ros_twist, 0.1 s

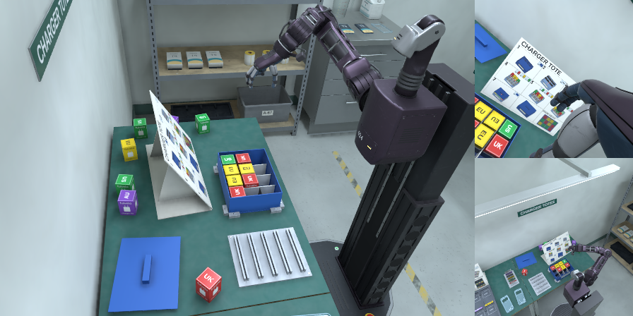R 412 -225 400, 2 -1 -100, 100 -5 2, 65, tips 12 1 105, 20 78 105, 6 78 105, -8 34 55, -18 33 50. Base. Camera 737 810 998, -19 -74 -65, -98 20 6

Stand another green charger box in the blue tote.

twist: {linear: {x: -0.006, y: 0.008, z: 0.003}, angular: {x: 0.00, y: 0.00, z: 0.00}}
gripper: {position: 0.066}
thumb: {thumb_x: 0.000, thumb_y: 0.000, thumb_z: 0.000}
index: {index_x: 0.000, index_y: 0.000, index_z: 0.000}
middle: {middle_x: 0.000, middle_y: 0.000, middle_z: 0.000}
ring: {ring_x: 0.000, ring_y: 0.000, ring_z: 0.000}
little: {little_x: 0.000, little_y: 0.000, little_z: 0.000}
cmd_vel: {linear: {x: 0.008, y: -0.016}, angular: {z: 0.03}}
